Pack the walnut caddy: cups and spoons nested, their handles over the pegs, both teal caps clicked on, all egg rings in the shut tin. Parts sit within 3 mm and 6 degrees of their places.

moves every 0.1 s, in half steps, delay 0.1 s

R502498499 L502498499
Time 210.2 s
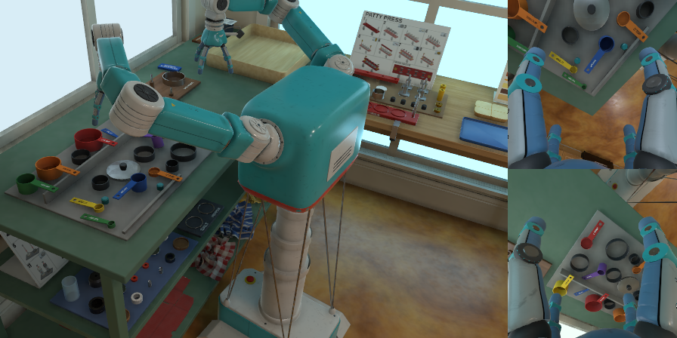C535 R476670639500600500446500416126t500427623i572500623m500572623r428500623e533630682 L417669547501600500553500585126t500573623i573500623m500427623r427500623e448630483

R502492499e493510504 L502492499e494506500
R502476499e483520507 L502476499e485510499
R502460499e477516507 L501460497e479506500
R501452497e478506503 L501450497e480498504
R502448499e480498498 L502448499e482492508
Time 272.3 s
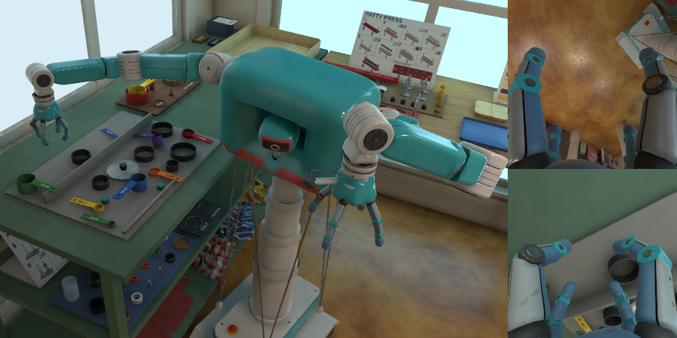C535 R348722588500600502600500496067t500460623i540500623m500540623r460500623e409672626 L557654428500600500419500558126t500573623i573500623m500427623r427500623e621631448

R491496480498484501500
hold
hold
hold
hold
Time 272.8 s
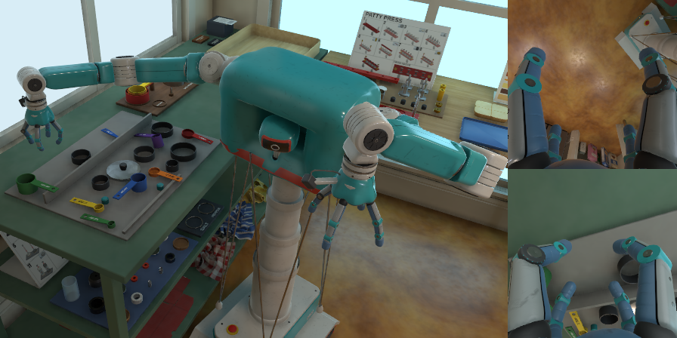C535 R346722582500600501599500510067t500460623i540500623m500540623r460500623e408672619 L557654428500600500419500558126t500573623i573500623m500427623r427500623e621631448

hold
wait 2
B501500505
B505501519
L503498501 B509501537
R501498496 B511502545
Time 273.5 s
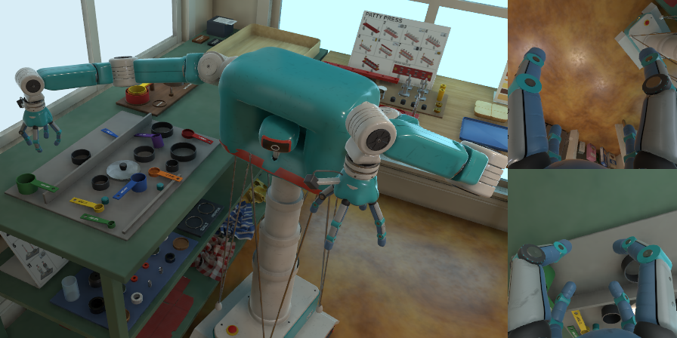C535 R345722576500600501599500512067t500460623i540500623m500540623r460500623e406672615 L560654429500600500417500556126t500573623i573500623m500427623r427500623e623631449

B511503543
B508504530
B504506510
R501496508
hold
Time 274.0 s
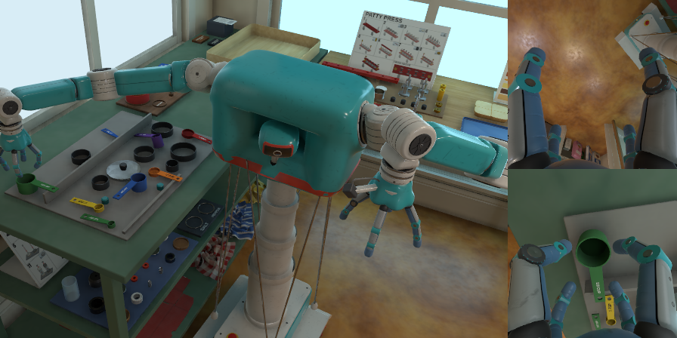C535 R342722546500600501597500525067t500460623i540500623m500540623r460500623e397673593 L574655427500600501411500545126t500573623i573500623m500427623r427500623e634631457

hold
L499498498
hold
hold
R504516501 B500500500
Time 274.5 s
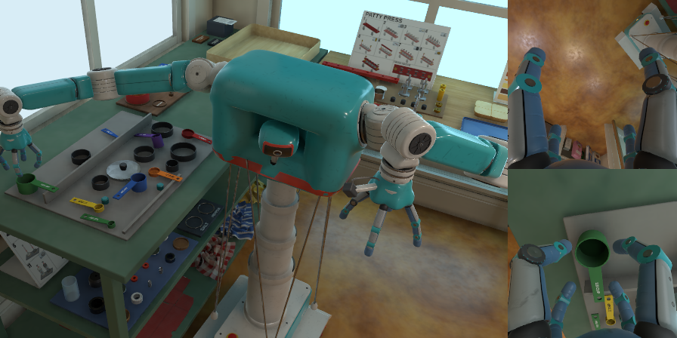C535 R342722547500600501597500525067t500460623i540500623m500540623r460500623e397672593 L574654428500600500411500545126t500573623i573500623m500427623r427500623e634631457

R506538500498500501500
R504544501
R503536501498500501500
R503530501
R503524501
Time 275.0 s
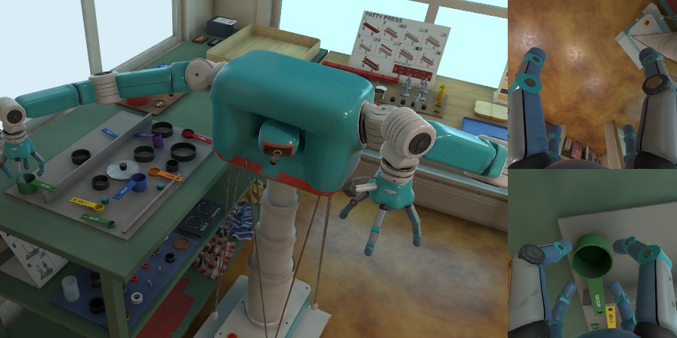C535 R342731546500600500597500525067t500460623i540500623m500540623r460500623e398676594 L574654428500600500411500545126t500573623i573500623m500427623r427500623e634631457

R502514499
R500502500
hold
R501496502
Rt500504500i496500500m500496500r504500501
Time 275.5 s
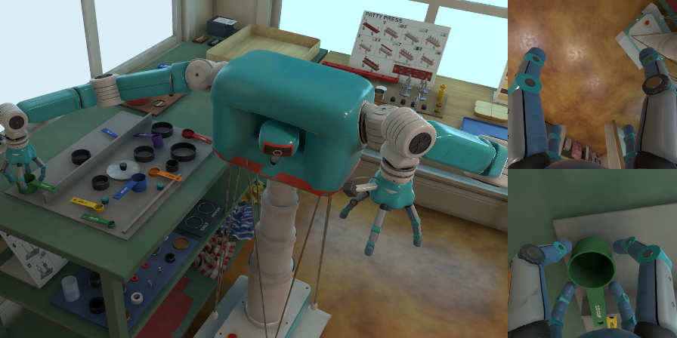C535 R343734546499600500597501525067t500460623i540500623m500540623r460500623e398678593 L574654428500600500411500545126t500573623i573500623m500427623r427500623e634631457

Rt500505500i495500500m500495500
Rt500505500i495500500m500495500r505500500
Rt500505500i495500500m500495500r505500500
Rt500506500i495500500m500495500r506500500
Rt500506500i494500500m500494500r505500500
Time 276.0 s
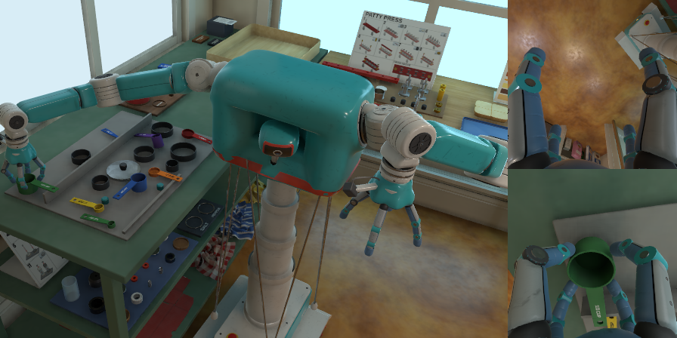C535 R343734546499600500597501525056t500465623i535500623m500535623r465500623e398678593 L574654428500600500411500545126t500573623i573500623m500427623r427500623e634631457

Rt500501500i494500500m500499500r501500500
Rt500504499i495500499m500495499r505500499
Rt500507498i491500497m500489497r510500497
Rt500511496i486500495m500484495r516500495
R501494502
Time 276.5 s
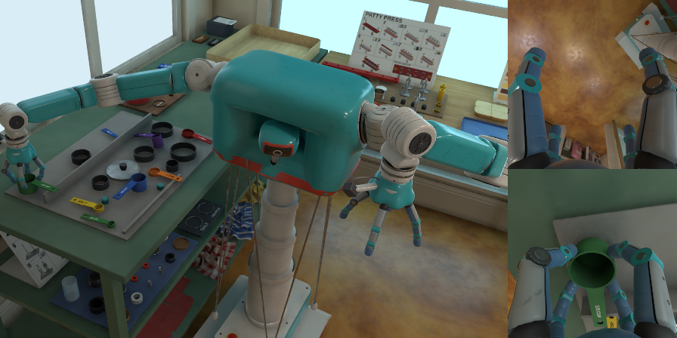C535 R343734546499600500597501525052t500468624i532500624m500533624r467500623e398678593 L574654428500600500411500545126t500573623i573500623m500427623r427500623e634631457

R501476502
R502454506
R507430517
R513418534500502500500
R516434543500516500500
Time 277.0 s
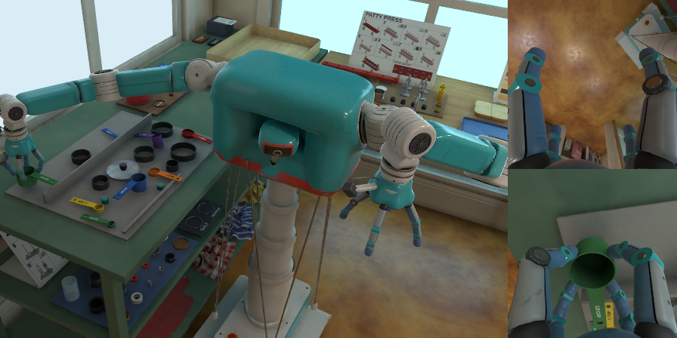C535 R343726548499600500597501525050t500469623i531500623m500532623r467500623e398674597 L574654428500600500411500545126t500573623i573500623m500427623r427500623e634631457

R517458547499534498500
R515480541499548498500
R512490538499556498500
R515494548500560500500
R522496560500562500500
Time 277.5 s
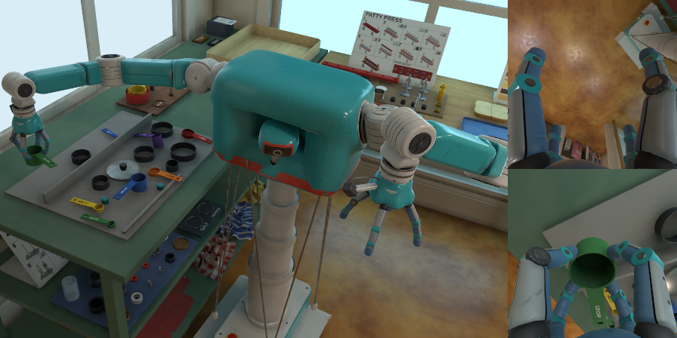C535 R347716559499600499600500491050t500469623i531500623m500532623r467500623e399668610 L574654428500600500411500545126t500573623i573500623m500427623r427500623e634631457

R527498569501562497500
R527498571499562498500
R525496570500562500500
R525498572502562499500
R525500572501562497500
